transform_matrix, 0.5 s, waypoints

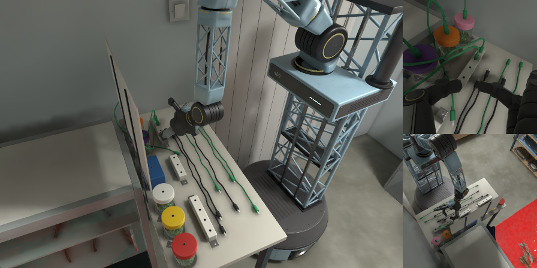R 610 -149 937, 22 -69 -69, -92 -39 10, 29, tips 0 -27 158, 30 123 159, 0 25 160, -30 123 158. Camera 910 665 1678, -36 -65 -67, -88 47 1
matrix: 0.334 -0.917 0.219 0.610 -0.611 -0.388 -0.690 -0.149 0.718 0.097 -0.689 0.937; gripper: 0.029; thumb: 0.000 -0.027 0.158; index: 0.030 0.123 0.159; middle: 0.000 0.025 0.160; ring: -0.030 0.123 0.158

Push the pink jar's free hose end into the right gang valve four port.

matrix: 0.275 -0.961 -0.014 0.613 -0.913 -0.257 -0.316 -0.107 0.300 0.100 -0.949 0.936; index: 0.030 0.125 0.157; middle: 0.000 0.026 0.160; ring: -0.030 0.124 0.157
